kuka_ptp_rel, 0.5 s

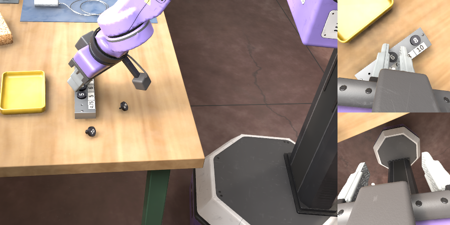R joints 132 25 78 111 97 102 -132, 358 -18 236, 0 0 -100, 0 -100 0, 94. L joints 138 1 -10 105 84 -33 -102, 577 248 34, 43 -31 -85, -58 -81 0, 18. Torso joints 613. Camera 446 984 616, -6 -75 -66, -99 -2 10

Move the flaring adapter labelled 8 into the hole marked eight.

L: PTP_REL {A1 0.53, A2 -0.24, A3 -0.20, A4 0.10, A5 -0.47, A6 -0.40, A7 0.83}
L: GRIP(32.8)
